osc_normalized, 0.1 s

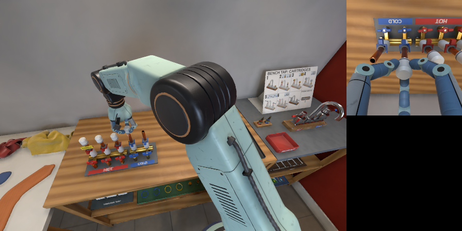R 472 333 1082, -1 0 -100, 50 87 -1, 20, tips 0 -18 146, 15 9 146, -16 9 146. Base. Head -11 45. Camera 50 196 1561, 69 -13 -71, -18 -98 0

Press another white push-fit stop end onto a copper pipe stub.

[0.001, 0.002, -0.003, 0.000, 0.000, 0.000, 0.93, 0.000, 0.000, 0.000, 0.006, -0.007, 0.007, 0.000, 0.000, 0.000, 0.000, 0.000, 0.000, 0.000, 0.000]
